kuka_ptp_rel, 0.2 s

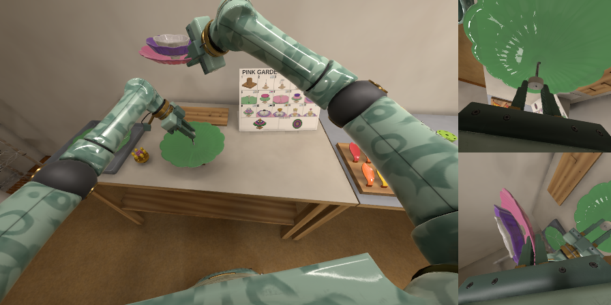R joints 90 17 -64 80 77 -67 132, 662 21 382, 67 54 -51, -41 -30 -86, 4. L joints 69 12 -45 55 107 -104 152, 608 60 143, 0 -56 -83, 100 1 0, 27. Torso joints 367. Base. Camera 134 -13 550, 65 -11 -76, -16 -99 0

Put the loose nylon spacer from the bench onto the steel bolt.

R: GRIP(0.0)
L: PTP_REL {A1 -0.52, A2 0.00, A3 -0.01, A4 0.04, A5 -0.45, A6 0.51, A7 -0.47}
L: GRIP(17.2)
